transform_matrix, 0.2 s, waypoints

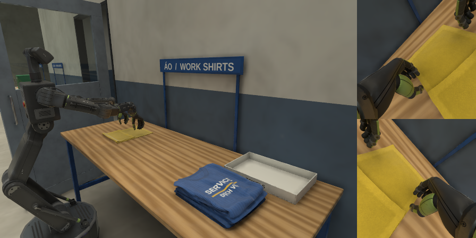R 657 -95 77, -12 0 -99, 95 29 -11, 27, tips 15 27 124, 21 69 126, 4 69 126, -13 69 122, -28 71 109. L 645 135 77, -12 -1 -99, -98 17 12, 29, tips 15 -25 124, 21 -69 125, 4 -69 125, -13 -70 122, -27 -72 109. Base. Camera -161 -1667 619, 61 75 -26, 77 -64 -3
right matrix: -0.289 0.950 -0.120 0.657 0.957 0.291 0.000 -0.095 0.035 -0.115 -0.993 0.077; gripper: 0.027; thumb: 0.015 0.027 0.124; index: 0.021 0.069 0.126; middle: 0.004 0.069 0.126; ring: -0.013 0.069 0.122; little: -0.028 0.071 0.109
left matrix: -0.168 -0.978 -0.122 0.645 -0.985 0.170 -0.007 0.135 0.028 0.119 -0.992 0.077; gripper: 0.029; thumb: 0.015 -0.025 0.124; index: 0.021 -0.069 0.125; middle: 0.004 -0.069 0.125; ring: -0.013 -0.070 0.122; little: -0.027 -0.072 0.109
base: 0.000 0.000 0.000

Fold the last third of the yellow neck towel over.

right matrix: -0.294 0.953 -0.073 0.662 0.955 0.295 0.004 -0.095 0.025 -0.068 -0.997 0.086; gripper: 0.030; thumb: 0.015 0.025 0.125; ring: -0.013 0.070 0.121
left matrix: -0.175 -0.981 -0.077 0.651 -0.984 0.177 -0.010 0.136 0.024 0.074 -0.997 0.086; gripper: 0.030; thumb: 0.015 -0.024 0.124; middle: 0.004 -0.068 0.125; little: -0.028 -0.072 0.109
